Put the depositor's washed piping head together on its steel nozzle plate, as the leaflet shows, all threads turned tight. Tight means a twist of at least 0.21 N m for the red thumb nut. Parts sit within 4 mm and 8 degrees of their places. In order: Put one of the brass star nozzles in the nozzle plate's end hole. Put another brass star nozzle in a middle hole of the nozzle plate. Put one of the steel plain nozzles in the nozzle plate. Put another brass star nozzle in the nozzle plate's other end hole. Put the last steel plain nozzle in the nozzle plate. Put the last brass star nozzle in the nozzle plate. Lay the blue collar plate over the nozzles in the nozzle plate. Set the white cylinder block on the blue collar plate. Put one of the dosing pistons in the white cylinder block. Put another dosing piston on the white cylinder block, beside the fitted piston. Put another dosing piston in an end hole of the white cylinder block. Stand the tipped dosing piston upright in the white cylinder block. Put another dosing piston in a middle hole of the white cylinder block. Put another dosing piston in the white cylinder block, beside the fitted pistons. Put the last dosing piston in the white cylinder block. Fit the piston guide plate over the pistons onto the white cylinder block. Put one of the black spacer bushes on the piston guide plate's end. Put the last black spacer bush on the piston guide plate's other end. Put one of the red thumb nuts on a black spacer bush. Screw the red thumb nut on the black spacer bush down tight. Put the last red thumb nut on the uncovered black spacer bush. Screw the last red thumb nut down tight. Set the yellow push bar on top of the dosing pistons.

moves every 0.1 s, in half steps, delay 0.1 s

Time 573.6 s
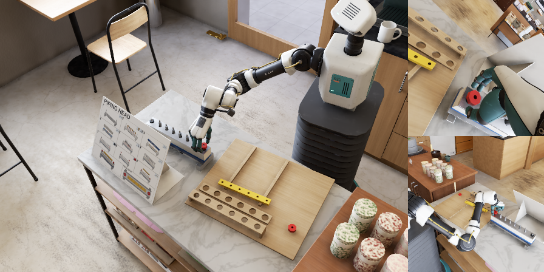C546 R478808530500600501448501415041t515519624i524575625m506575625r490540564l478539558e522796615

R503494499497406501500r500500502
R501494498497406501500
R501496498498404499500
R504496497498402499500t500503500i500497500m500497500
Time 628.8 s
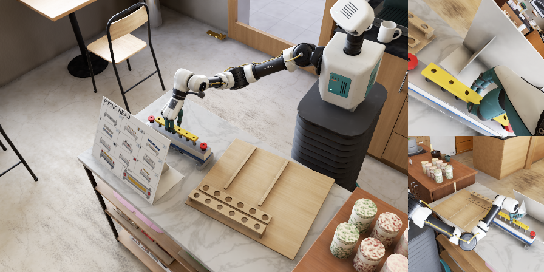C546 R448803553498600500441498419021t515528624i523564625m507564626r490542556l478542551e520789617

hold
hold
R502500501t501511497i500494498m499493497r500501500
R502504501t500504499i500498499m500498499
R504504499t500499500i500501500m500501500r500499500
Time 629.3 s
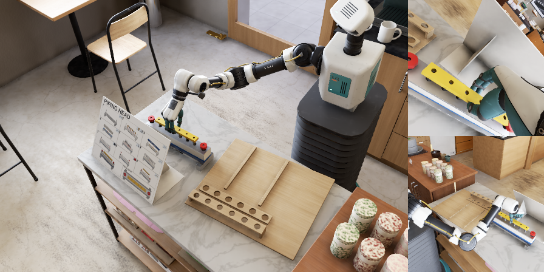C546 R448803553498600500441498419021t515528624i523564625m507564626r490542556l478542551e520789617

Rt500497500i499504500m500504500r500499500
R504496501t500495500i500505500m500505500
Rt500492500i500508500m500509499r500499504l500498504
Rt500495500m500507500l500499503
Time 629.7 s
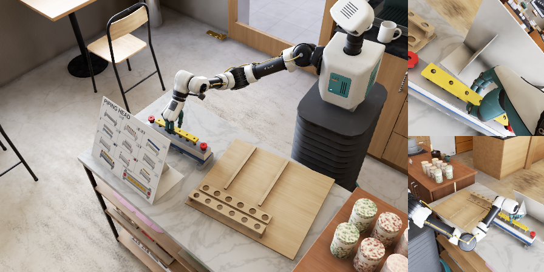C546 R448804553498600499441498419027t515525624i523568625m507567626r490542556l478542551e520789618

Rt500498500i500503500m500504500r500499507l501498506
Rl501499502
R503490499r500499503l500500502
R503476499r500500502l500500502
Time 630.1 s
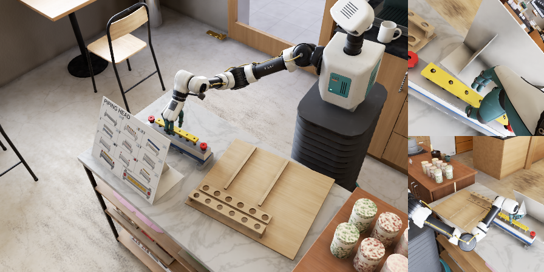C546 R448804553498600500441498419038t515520624i523573625m507574626r490540563l479540556e520789618

R506458502r500500502l500500503
R509438503r500500502l500500502
R524426504r500500502l500500502
R547422506l501500501
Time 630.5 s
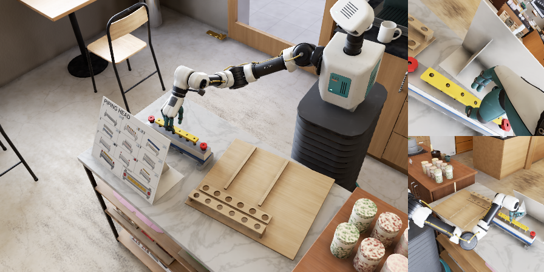C546 R449797553498600500441498419038t515520624i523573625m507574626r490540565l478540558e519787616

R560430511
R555444512
R540464508l500499500
hold
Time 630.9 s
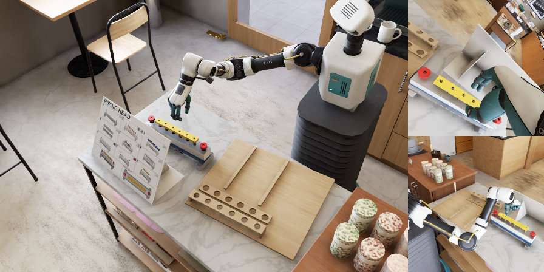C546 R458783555497600500441498420038t515520624i523573625m507574626r490540566l479540559e518780625

hold
R503496499
hold
hold
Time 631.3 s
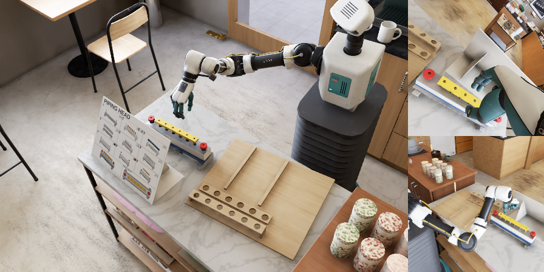C546 R461782555498600500441498419038t515520624i523573625m507574626r490540566l479539559e518778627

hold
hold
hold
hold
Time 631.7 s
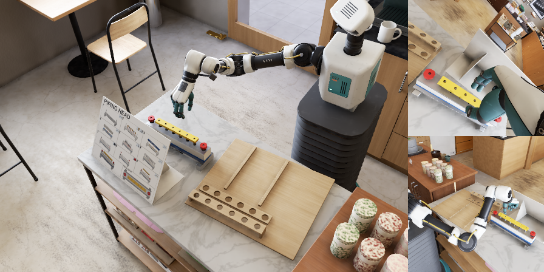C546 R461782555498600500441498419038t515520624i523573625m507574626r490540566l479539559e518778627

hold
hold
hold
hold
